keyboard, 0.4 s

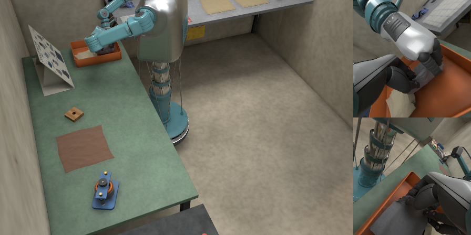R -411 1450 2023, 0 100 0, 38 0 -92, 0, tips 15 37 124, 21 49 125, 4 50 125. L -480 1449 1997, -1 100 1, 39 1 -92, 0, tips 15 -34 124, 22 -49 125, 4 -48 125. Base. Camera 1512, 2 73 68, 100 -3 0

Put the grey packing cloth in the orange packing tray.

R> d7 f21 s19 L> d7 f21 s19
